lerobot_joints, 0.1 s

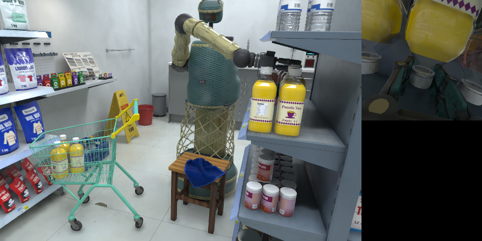R joints 124 -18 51 68 -101 36 57, 703 583 1106, -7 99 -10, -100 -7 0, 40. Torso joints 492. Base. Camera 1953 557 1195, -89 -36 -29, -38 92 2
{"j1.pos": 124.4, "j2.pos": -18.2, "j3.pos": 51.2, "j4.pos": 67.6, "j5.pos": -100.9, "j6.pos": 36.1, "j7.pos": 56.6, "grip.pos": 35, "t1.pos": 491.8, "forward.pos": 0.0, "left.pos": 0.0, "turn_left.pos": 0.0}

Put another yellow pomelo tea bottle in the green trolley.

{"j1.pos": 124.7, "j2.pos": -18.2, "j3.pos": 51.1, "j4.pos": 67.7, "j5.pos": -101.0, "j6.pos": 36.2, "j7.pos": 57.0, "grip.pos": 0, "t1.pos": 491.7, "forward.pos": 0.0, "left.pos": 0.0, "turn_left.pos": 0.0}
